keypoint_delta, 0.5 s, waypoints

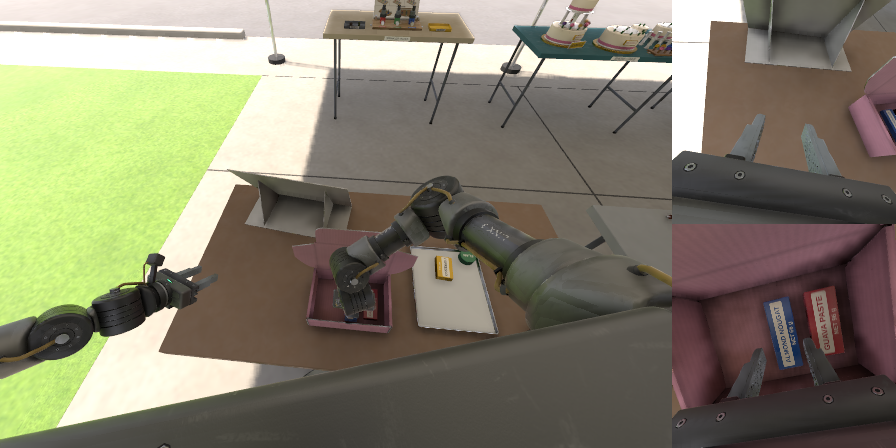R 50 766 250, 2 97 24, 100 0 -9, 48. L -364 636 288, 31 67 68, 91 0 -42, 48. Base. Head -10 54. Camera 1616, 0 81 59, 100 0 0

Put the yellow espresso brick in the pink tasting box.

R610439505496499506510498501 L500500500 B500500500 E501500
